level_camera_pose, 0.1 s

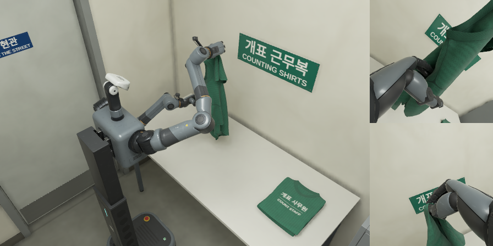R 146 809 1576, 3 49 87, 96 -25 10, 0, tips 16 45 121, 24 57 125, 6 56 125, -13 50 121. L 80 1179 1546, 90 19 -39, -39 0 -92, 77, tips 16 0 124, 28 -93 125, 6 -94 125, -17 -94 121. Base. Camera 1668, -2 65 76, 100 4 0
R537702644503549587596475510000t500500500i500500500m500500500r500500500 L520795637590519461461500408077t500500500i500500500m500500500r500500500 B500500500

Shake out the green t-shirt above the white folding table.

R536702644503549587596475510000t504521490i499483492m500491496r500501500 L520795637590519461461500408072t500496501i500503500m500501500r500505500
